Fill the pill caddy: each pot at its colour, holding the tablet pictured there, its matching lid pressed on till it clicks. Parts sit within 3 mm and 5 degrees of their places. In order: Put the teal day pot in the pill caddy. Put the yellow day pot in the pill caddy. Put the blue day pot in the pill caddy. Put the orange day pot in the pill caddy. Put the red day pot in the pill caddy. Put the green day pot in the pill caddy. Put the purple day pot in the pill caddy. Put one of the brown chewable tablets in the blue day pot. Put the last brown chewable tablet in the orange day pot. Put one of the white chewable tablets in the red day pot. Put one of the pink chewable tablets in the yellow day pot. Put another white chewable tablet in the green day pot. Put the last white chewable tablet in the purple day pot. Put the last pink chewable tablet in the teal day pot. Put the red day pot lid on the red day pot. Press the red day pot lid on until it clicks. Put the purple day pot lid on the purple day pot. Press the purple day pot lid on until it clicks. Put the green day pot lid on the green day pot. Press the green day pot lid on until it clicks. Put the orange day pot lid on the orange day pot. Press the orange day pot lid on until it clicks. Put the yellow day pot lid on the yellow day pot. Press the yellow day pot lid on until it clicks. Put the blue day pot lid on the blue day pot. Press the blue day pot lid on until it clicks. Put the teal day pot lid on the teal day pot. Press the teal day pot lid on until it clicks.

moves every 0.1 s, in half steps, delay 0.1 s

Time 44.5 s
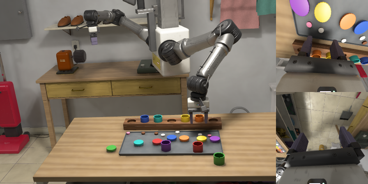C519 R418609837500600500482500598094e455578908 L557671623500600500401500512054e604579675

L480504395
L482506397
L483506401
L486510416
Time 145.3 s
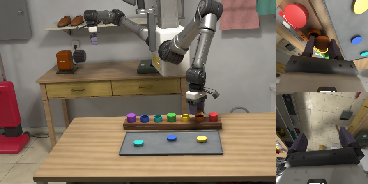C519 R418609837500600500482500598094e455578908 L560667646500600499427500431043e583550681

L509514513
L502510504
L500504500
hold
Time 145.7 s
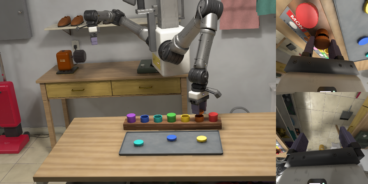C519 R418609836500600500482500598094e455578908 L562669650500600500427500431043e583550681

hold
L500508500
L500516500
L500518500
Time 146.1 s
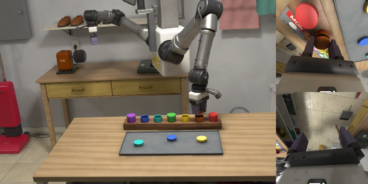C519 R418609836500600500482500598094e455578908 L563671650500600500427500431043e583550680

L500514500500500500510
L500508500500500500507
hold
hold
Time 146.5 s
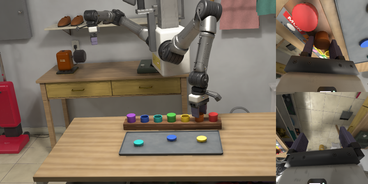C519 R418609836500600500482500598094e455578908 L562673650500600500427500431051e581552678

hold
hold
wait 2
L500490500
L500480500500500500468
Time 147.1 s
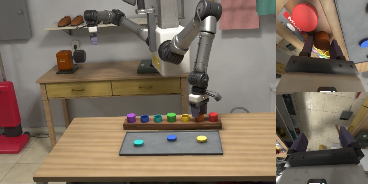C519 R418609836500600500482500598094e455578908 L562673650500600500427500431050e581552678

L500484500
hold
hold
hold
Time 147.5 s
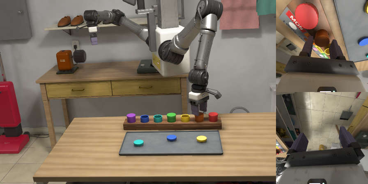C519 R418609836500600500482500598094e455578908 L563670650500600500427500431046e583551680

hold
hold
hold
L500502500
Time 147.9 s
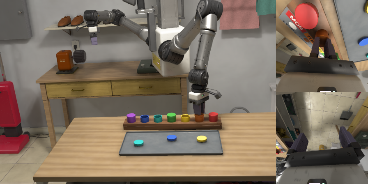C519 R418609836500600500482500598094e455578908 L562670650500600500427500431018e583551680

L500510500
L500520500
L500524502
L500528502
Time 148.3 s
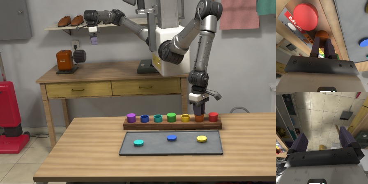C519 R418609836500600500482500598094e455578908 L562672650500600500427500431018e582551679

L500530504
L500530504
hold
hold
L500506504500508500500
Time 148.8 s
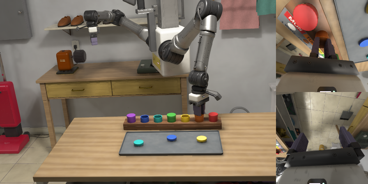C519 R418609836500600500482500598094e455578908 L563672650500600500427500431018e581551678

L500484502500518500538
L499474492500528500500
L499474476498534500500
L497492453498538500500
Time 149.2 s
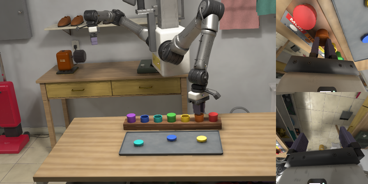C519 R418609837500600500482500598094e455578908 L562669650500600501420500441024e585551682

L493508435500538500500
L492522416500538500500
L491528404500538500500
L491532400500538500500
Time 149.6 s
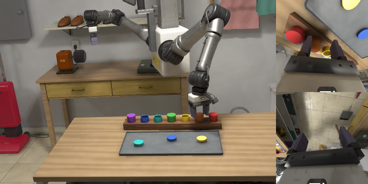C519 R418609837500600500482500598094e455578908 L561670636500600500406500466056e591560677

L491534404498538500500
L491536418498538500500
L493534435498536500500
L499528460498530500500
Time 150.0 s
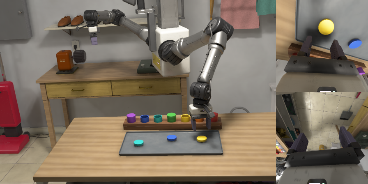C519 R418609836500600500482500598094e455578908 L559677616500600500400500494056e591575666

L500522480500522498500
L501512492500512498500
hold
hold
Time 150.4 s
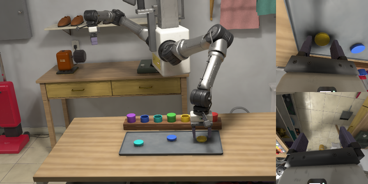C519 R418609837500600500482500598094e455578908 L558682610500600501401500511056e590582662

hold
hold
L500510502500500500494
L500518502
L500520502
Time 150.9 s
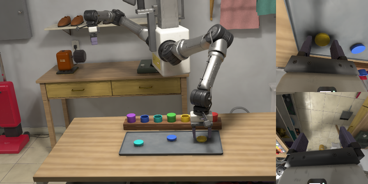C519 R418609836500600500482500598094e455578908 L559683610500600500401500511056e590582662

L498514500
L498508500
L500504500500500502494
hold
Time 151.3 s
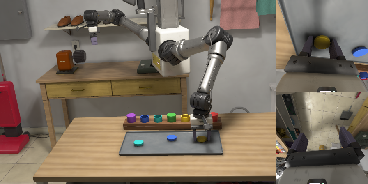C519 R418609836500600500482500598094e455578908 L558686610500600500401500511050e589583661

L502500500500500500494
L500500500
L498500500500500500494
hold
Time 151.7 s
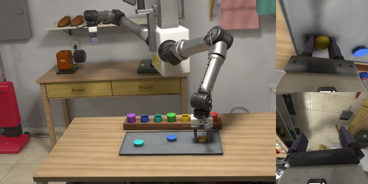C519 R418609836500600500482500598094e455578908 L559686610500600500401500511043e590583661

L500500500
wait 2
L500492502
L497480506
L493470523
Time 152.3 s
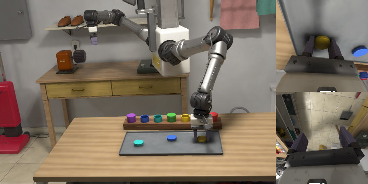C519 R418609836500600500482500598094e455578908 L558685611500600500401500511043e590583662

L487464543
L480460564
L475458580
L472460589
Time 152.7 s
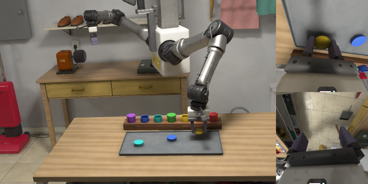C519 R418609836500600500482500598094e455578908 L556678619500600500401500511043e592575667

L471462591
L471464591
L474470590
L475484578
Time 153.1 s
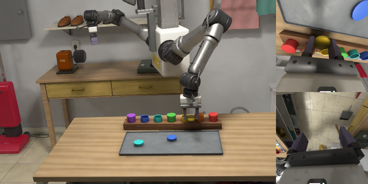C519 R418609836500600500482500598094e455578908 L550669639500600500401500511043e591562675

L481498562
L488510537
L494514517
L497510506
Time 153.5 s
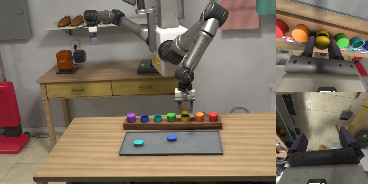C519 R418609837500600500482500598094e455578908 L546668652500600500401500511043e588557678

L500504502
hold
hold
L500508498
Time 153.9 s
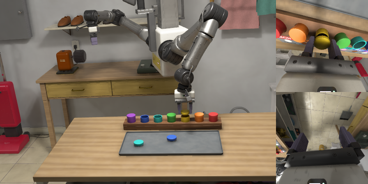C519 R418609836500600500482500598094e455578908 L546669653500600500401500511043e588557677

L500516498
L500518500
L500514500500500498510
L500508500500502498507
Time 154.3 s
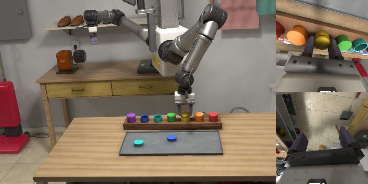C519 R418609836500600500482500598094e455578908 L546672653500600500401500511043e586558675

hold
L500500500
hold
hold
L500490500
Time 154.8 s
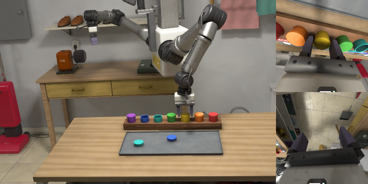C519 R418609836500600500482500598094e455578908 L546673653500600500401500512050e586559674

L500480500500500502467
L500484500
L500494500500500500500
L500500500
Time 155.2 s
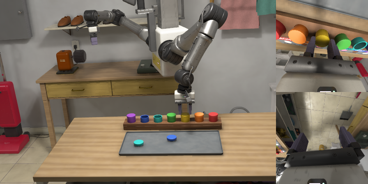C519 R418609836500600500482500598094e455578908 L546670653500600500401500512033e587558676

hold
hold
L500502500
L500510500
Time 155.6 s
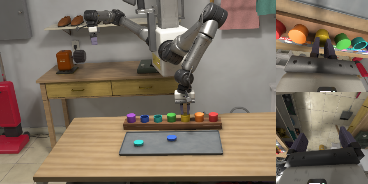C519 R418609836500600500482500598094e455578908 L546670653500600500401500512017e587557676

L500520500
L500524502
L500528502
L500530504
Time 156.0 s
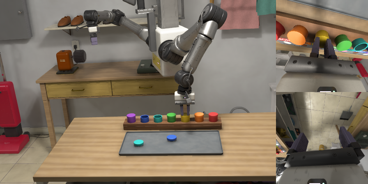C519 R418609836500600500482500598094e455578908 L546672653500600500401500512017e586558675

hold
hold
hold
L498508500
L495490493
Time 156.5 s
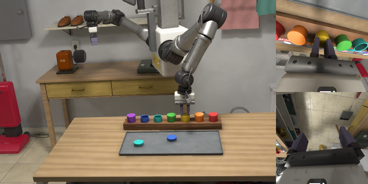C519 R418609836500600500482500598094e455578908 L546672652500600500401500512017e586558675

L483488474
L470492448498500500539
L458508427
L451522416
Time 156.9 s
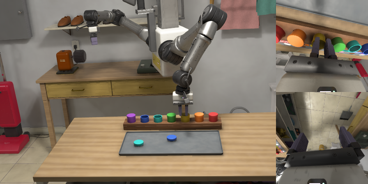C519 R418609836500600500482500598094e455578908 L542670647500600500401500512017e585560673

L448528409
L446530409
L453530420
L463530437
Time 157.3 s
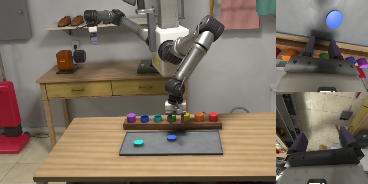C519 R418609836500600500482500598094e455578908 L531676628500600500401500512046e579572661

L478526461
L488522479
L497512492
hold
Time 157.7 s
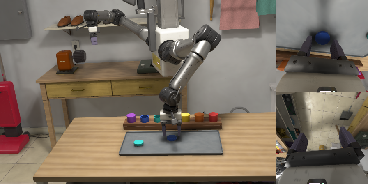C519 R418609836500600500482500598094e455578908 L525681619500600500401500512056e574580654

L500500500500498500500
hold
L500502500500500500494
L500510500
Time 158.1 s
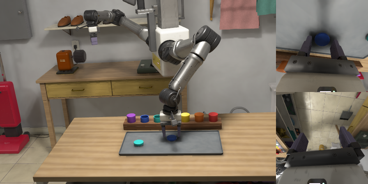C519 R418609836500600500482500598094e455578908 L525682618500600500401500511056e574580654

L500516500
L500518500500500500494
L500514500500500500494
L500508500
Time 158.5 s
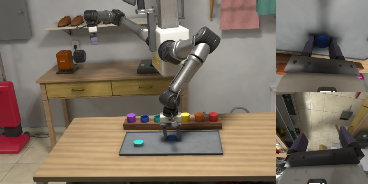C519 R418609836500600500482500598094e455578908 L525685618500600500401500511046e573582653

L500504500
L500502500500500500494
hold
hold
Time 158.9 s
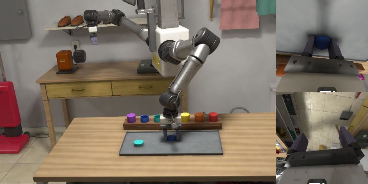C519 R418609836500600500482500598094e455578908 L525686618500600500401500511043e573583653

hold
L498490502500500500494
L495478507
L481468526
L466462546
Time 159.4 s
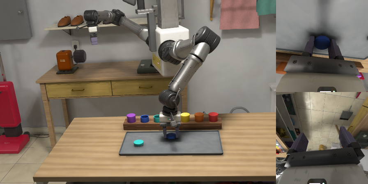C519 R418609836500600500482500598094e455578908 L524683620500600500401500511043e573581654

L452460565
L443462578
L438462583
L438462587
